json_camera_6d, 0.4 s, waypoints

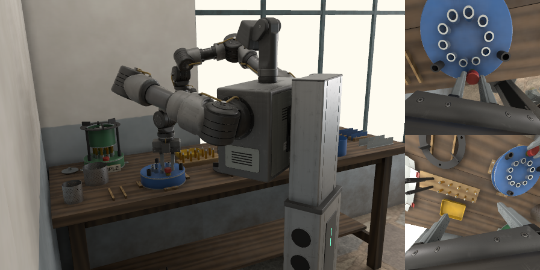R -91 -80 1688, 4 97 25, -59 22 -78, 110. L -143 135 1477, 3 97 25, 100 -3 1, 29. Base. Camera 582, -3 -97 -25
{"right": {"position": [-0.091, -0.080, 1.688], "rotation": [0.809, 0.119, -0.576, -0.587, 0.221, -0.779], "gripper": 0.110}, "left": {"position": [-0.143, 0.135, 1.477], "rotation": [-0.021, -0.249, 0.968, 0.999, -0.033, 0.013], "gripper": 0.029}, "base": [0.000, 0.000, 0.000]}

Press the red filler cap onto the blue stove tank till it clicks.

{"right": {"position": [-0.091, -0.080, 1.688], "rotation": [0.809, 0.119, -0.576, -0.587, 0.222, -0.779], "gripper": 0.110}, "left": {"position": [-0.143, 0.141, 1.480], "rotation": [-0.021, -0.250, 0.968, 0.999, -0.033, 0.013], "gripper": 0.001}, "base": [0.000, 0.000, -0.001]}
